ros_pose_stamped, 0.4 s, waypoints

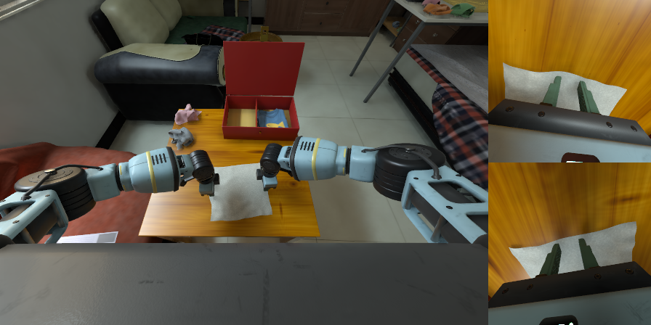R 501 -92 567, 0 1 -100, -100 -8 0, 35. L 477 138 565, 0 0 -100, 100 9 0, 33. Base. Head 0 58. Camera 207 0 1217, 53 0 -85, 0 -100 0
right_pose: {position: {x: 0.5007, y: -0.0922, z: 0.5669}, orientation: {x: -0.733, y: 0.680, z: 0.005, w: 0.002}}
right_gripper: {position: 0.0351}
left_pose: {position: {x: 0.4768, y: 0.1385, z: 0.5650}, orientation: {x: 0.676, y: 0.737, z: 0.000, w: 0.001}}
left_gripper: {position: 0.0326}
base: {forward: 0.0000, left: 0.0000, turn_left: 0.000}
head: {pan: -0.001, tilt: 1.014}

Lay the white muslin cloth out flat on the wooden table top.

right_pose: {position: {x: 0.5015, y: -0.0924, z: 0.5529}, orientation: {x: -0.736, y: 0.677, z: 0.004, w: 0.004}}
left_pose: {position: {x: 0.4768, y: 0.1382, z: 0.5520}, orientation: {x: 0.676, y: 0.737, z: 0.000, w: 0.002}}
base: {forward: -0.0001, left: 0.0001, turn_left: 0.000}
